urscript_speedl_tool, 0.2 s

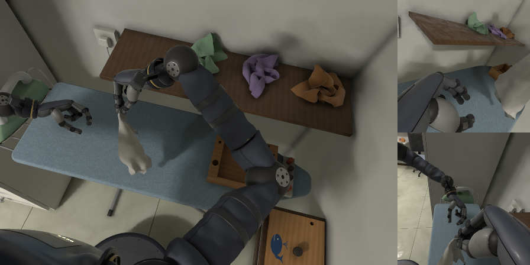R -158 586 374, -31 89 -34, -78 -3 63, 0, tips 14 42 125, 23 49 125, 5 49 127, -10 43 56, -22 42 51. L -328 786 428, 68 56 -47, -57 0 -82, 25, tips 15 -27 124, 24 -67 125, 7 -67 126, -10 -41 66, -21 -40 60. Base. Camera 1833, 6 88 47, 100 -7 0

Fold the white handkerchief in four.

speedl(in_tool([0.003, 0.004, 0.004, 0.25, 0.00, -0.52]), a=5) # right
rq_move(255) # right
set_thumb([0.000, 0.000, 0.000]) # right
set_index([0.000, 0.000, 0.000]) # right
set_middle([0.000, 0.000, 0.000]) # right
set_ring([0.000, 0.000, 0.000]) # right
set_little([0.000, 0.000, 0.000]) # right
speedl(in_tool([-0.002, -0.013, 0.007, 0.00, 0.00, 0.00]), a=5) # left
rq_move(189) # left
set_thumb([0.000, 0.000, 0.000]) # left
set_index([0.000, 0.000, 0.000]) # left
set_middle([0.000, 0.000, 0.000]) # left
set_ring([0.000, 0.000, 0.000]) # left
set_little([0.000, 0.000, 0.000]) # left
set_base([0.000, 0.000, 0.00])
